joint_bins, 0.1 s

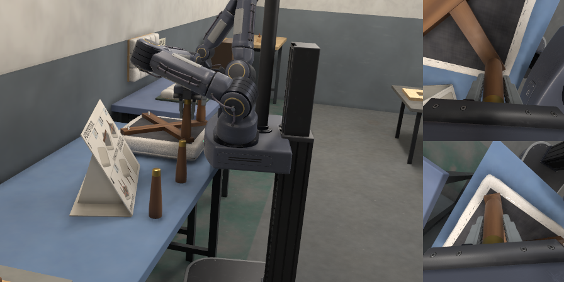R joints 16 0 -25 137 -27 32 130, 225 -369 182, 2 1 -100, -51 86 0, 34. L joints -14 74 64 107 -73 80 -158, 264 -123 182, 0 1 -100, -100 -1 0, 34. Torso joints 579. Base. Camera 70 1793 734, 4 -95 -32, -100 -7 6

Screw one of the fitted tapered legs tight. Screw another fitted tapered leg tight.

130 127 126 128 129 128 123 44 125 129 127 126 127 128 128 44 128 128 128 128
